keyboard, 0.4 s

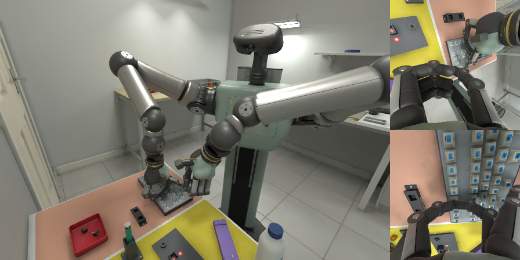R -129 512 531, 2 100 1, 78 -2 63, 0, tips 0 -10 129, 23 101 130, 0 6 131, -23 104 128. L -16 390 469, -42 87 27, -32 -41 85, 0, tips 0 -1 145, 23 -11 108, 0 -12 108, -23 -11 108. Base. Camera 540, 1 39 92, 100 -2 0

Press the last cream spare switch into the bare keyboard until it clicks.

R> d2 f2 w1
